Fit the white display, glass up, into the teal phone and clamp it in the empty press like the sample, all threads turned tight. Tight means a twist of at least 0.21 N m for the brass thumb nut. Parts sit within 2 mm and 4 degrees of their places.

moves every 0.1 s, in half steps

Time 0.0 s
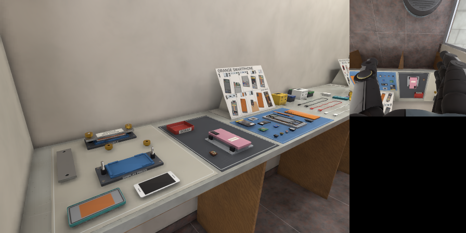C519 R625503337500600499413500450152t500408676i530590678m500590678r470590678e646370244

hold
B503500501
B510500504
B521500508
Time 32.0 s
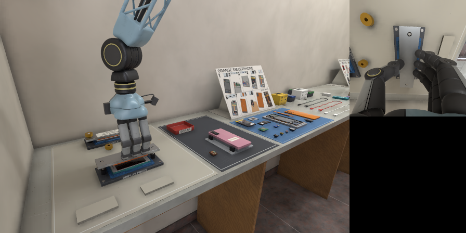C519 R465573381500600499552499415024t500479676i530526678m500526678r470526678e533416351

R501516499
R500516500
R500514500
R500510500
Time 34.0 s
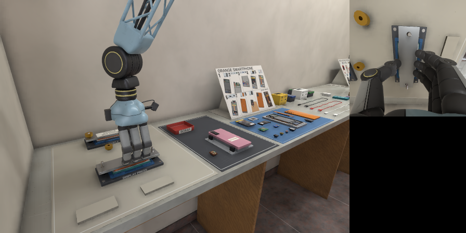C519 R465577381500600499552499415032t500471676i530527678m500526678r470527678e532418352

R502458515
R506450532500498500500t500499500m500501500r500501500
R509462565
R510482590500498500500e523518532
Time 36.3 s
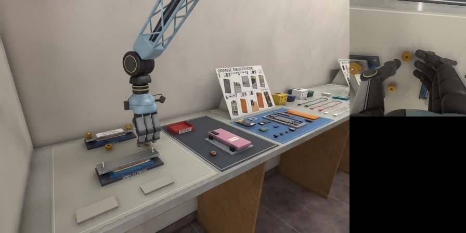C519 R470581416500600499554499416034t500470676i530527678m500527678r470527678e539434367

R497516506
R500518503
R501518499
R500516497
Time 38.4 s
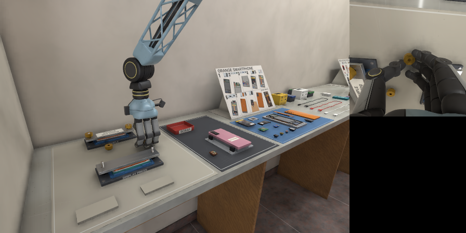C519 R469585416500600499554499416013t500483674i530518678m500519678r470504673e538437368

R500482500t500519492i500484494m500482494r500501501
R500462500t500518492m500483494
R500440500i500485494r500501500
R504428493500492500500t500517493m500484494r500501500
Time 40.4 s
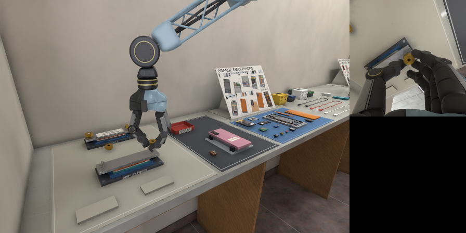C519 R480571388501600499600499491013t500482675i530517678m500519678r470508674e580445385

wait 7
R500500500
R499502499t500515494i500487495m500485494r500499500
R499504499
R499506499
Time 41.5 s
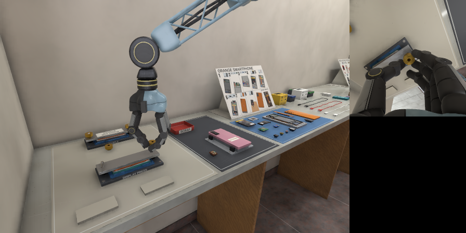C519 R480572387501600499600499491013t500482675i530517678m500519678r470508674e579445385

R500506500
R500506500
R500506500
R499506499t500514494r500501500
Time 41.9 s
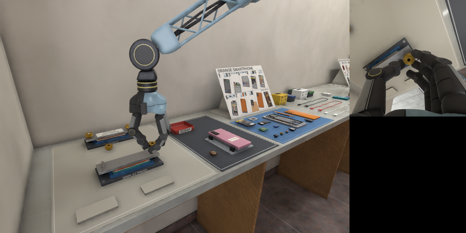C519 R480573388501600499600499491013t500482675i530517678m500519678r470507674e579446385

R499504499
R500502500
hold
hold
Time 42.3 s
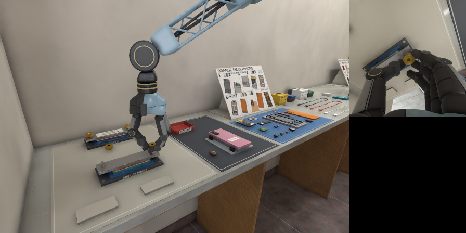C519 R480574388501600499600499491013t500482675i530517678m500519678r470508674e579446385

R499506499
R499510499
R499512499
R500508500501504501500
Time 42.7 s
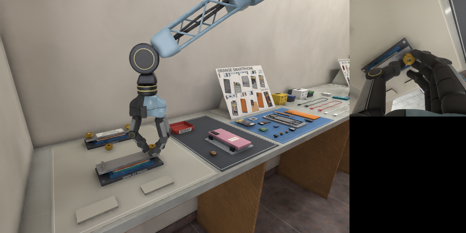C519 R480576387501600499600499491013t500482675i530517678m500519678r470508674e578447385

R497502500501524501500
R494498503500546500500e488490495
R490498505500568500500t500516493r500499499
R489498506500582500500e481484491
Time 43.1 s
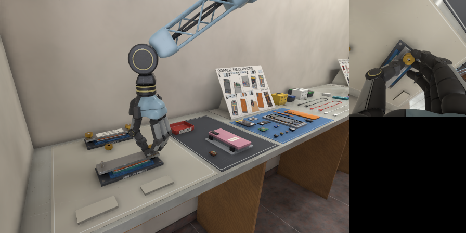C519 R479576388501600499590499456014t500482675i530517677m500518678r470508674e576445384

R490498508500590500500e480480490
R492498509500594500500t500517493i500487495m500485494e478478488
R493498510500596500500e477476487
R495498512500596500500e478476485
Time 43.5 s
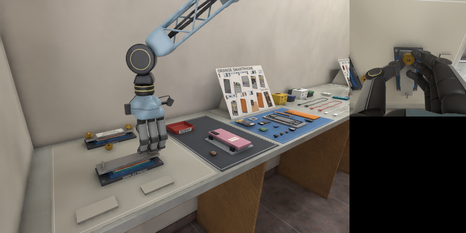C519 R477576390501600499544498410013t500481675i530517677m500518677r470507673e571441382

R496498513500594500500e477474484
R499498513501594499500e477474484
R501498511501596499500e478472483
R502498513501598499500e479470481
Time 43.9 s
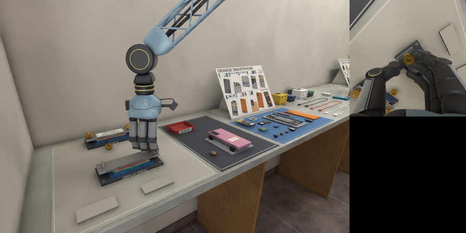C519 R477576392501600499486499401013t500482675i530517677m500518677r470507673e567436379

R503498511500598500500e478470480
R505498510500598500500e476468478
R506498508501598499500e475468477
R507496507501598499500e473468476
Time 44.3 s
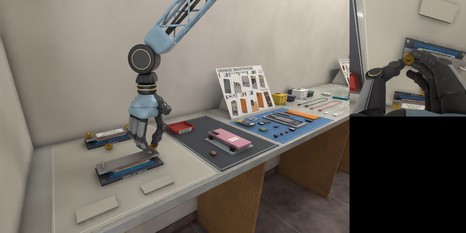C519 R479576394500600499426499433013t500482675i530517677m500518677r470507673e562430375

R509498505501598499500e473468473
R510498504500600500500e472468472
R510496501500600500500e470468470
R508496500500602500500e467468468
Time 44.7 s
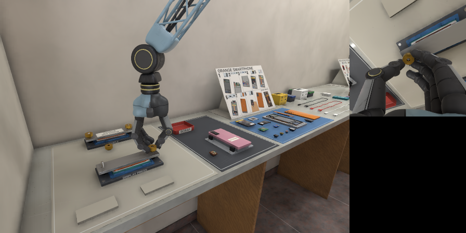C519 R481576394500600499400500506013t500481675i530516677m500517677r470507673e556424369

R508498497501602499500
R507496495501602499500
R505496494500604500500t500517493i500489496m500487495r500500501e463474466
R504496493500606500500e464476465
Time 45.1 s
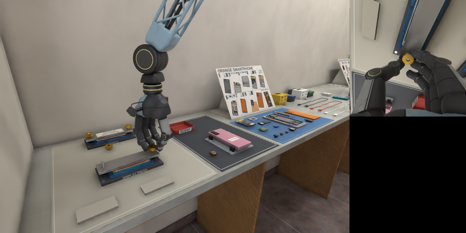C519 R483576393500600499430501571013t500480676i530516677m500517677r470507674e549418362

R502496491500608500500e459478462
R501496490500610500500t500517493i500490496m500489496r500501500e453478457
R498496490500612500500t500516493e451480455
R495496490500614500500t500516494i500491497e450484454
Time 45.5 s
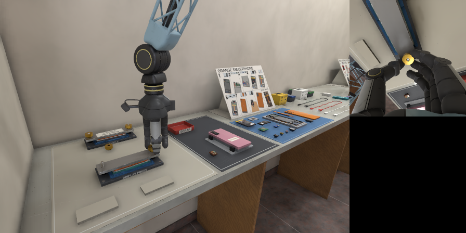C519 R484576391500600498500502600014t500480676i530515677m500517677r470508674e540413354

R492496490501614499500t500515494e450486454
R490496491501614499500
R488498492500616500500
R486496495501618501500
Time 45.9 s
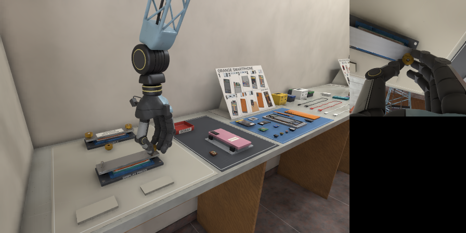C519 R484576388501600498566501576014t500480676i530515677m500517677r470508674e530411345

R486496498503618500500i500492497m500489496r500501501
R484496499501618499500e447504451
R485496502501618499500e451508455
R486498506500616500500t500514495e453510457
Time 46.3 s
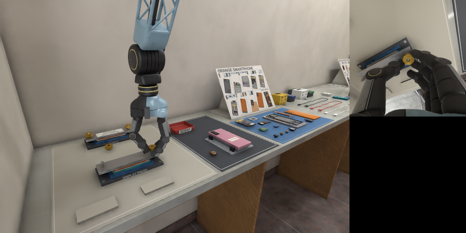C519 R480576387501600498600499492014t500481676i530516678m500518678r470509675e520412336

R488498508503612500500t500512495m500489496e451512455
R489498509503612500500t500506498i500496498m500495498e453514457
R491498510501612499500t500499500i500499500m500499500
R493498510500600500500i500500499m500501500r500501500e453520454
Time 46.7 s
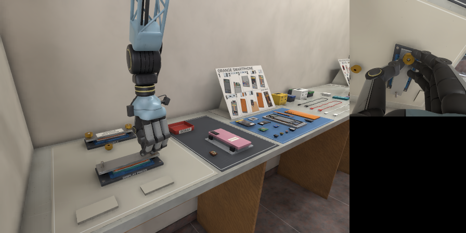C519 R478576389501600499564499423017t500480676i530518678m500520678r470509675e510415327

R498498509500576500500t500499500i500500499e451524453
R499498504500548500500t500499500r500502500e461520459
R499498501501522499500t500498500i500501500m500500499r500503500
Rt500494499i500506500m500503499r500507500
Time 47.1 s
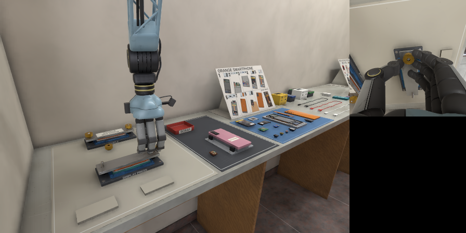C519 R478576390500600499538499408020t500478676i530519678m500522678r470511675e503418320

R500500500500500500500t500493500i500509500m500507499r500512502
R500502500m500507499r500512502
Ri500503500m500503500
R503502497500492500500m500499500r500505501
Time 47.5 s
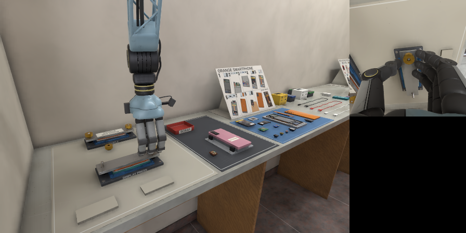C519 R478576390500600499538499408032t500472676i530527678m500528677r470523677e503418320

R505502494500478500500m500498501e495500493
R508502494500454500500e500498497
R510502492500426500500e516488515
R508500494500404500500e534478531
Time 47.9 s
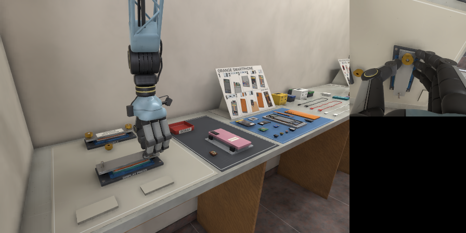C519 R479576388500600499571499429031t500472676i530526678m500526678r470526678e504417320

R511498497500394500500e543476539
R511498497500392500500e546478542
R511500497500390500500e547482543
R513500501500388500500
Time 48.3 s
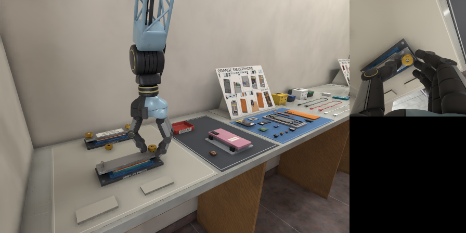C519 R481576387501600499600499500031t500472676i530526678m500526678r470526678e512413328

R512498505499386501500
R512498505499386501500
R510500507500386500500
R508500510500384500500
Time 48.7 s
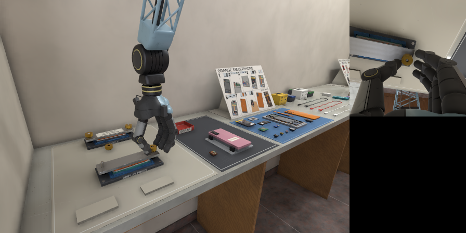C519 R483576389501600500569500573031t500472676i530526678m500526678r470526678e522411337

R506500511500382500500
R505500513499382501500e556504554
R502500513499382501500e556508554
R499498513500384500500e553512551
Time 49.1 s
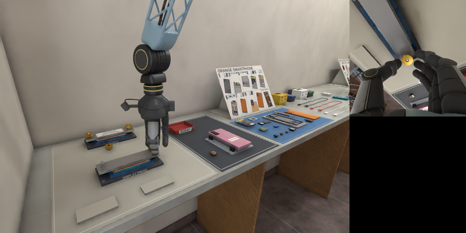C519 R484576391500600499502501600031t500472676i530526678m500526678r470526678e533412348

R495500512500386500500e549514547
R493500510500386500500
R492502509499386501500
R492500506499388501500
